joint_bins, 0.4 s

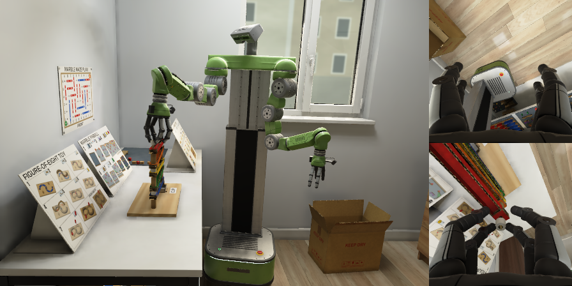R joints 14 71 18 22 45 -129 -31, 722 -358 1074, 13 -5 -99, 45 89 1, 35, tips 18 -26 147, 18 25 146, -18 16 149, -18 -16 149. L joints 51 -25 24 113 121 147 -134, 246 398 785, 0 0 -100, 91 -41 0, 126, tips 18 74 147, 18 -74 147, -18 -74 147, -18 74 147. Torso joints 689. Base. Camera 1944 22 1350, -97 -11 -22, -12 99 4

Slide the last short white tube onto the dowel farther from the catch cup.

128 122 129 131 126 131 126 72 128 128 128 128 128 128 128 128 128 128 128 128 128 128 128 128 128 128 128 255 128 128 128 128 128 128 128 128 128 128 128 128 128 128 128 128
